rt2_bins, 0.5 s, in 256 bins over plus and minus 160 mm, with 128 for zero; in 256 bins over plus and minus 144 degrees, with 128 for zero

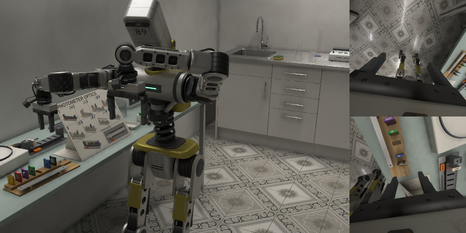R 200 -489 996, 0 -1 -100, -8 -100 1, 54. L 449 126 1216, 0 0 -100, 0 -100 0, 110. Base. Camera 1479 832 1639, -84 -44 -32, -46 89 0

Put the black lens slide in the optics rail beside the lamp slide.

0 135 146 60 128 128 127 130 128 128 128 128 128 128 0 128 128 128
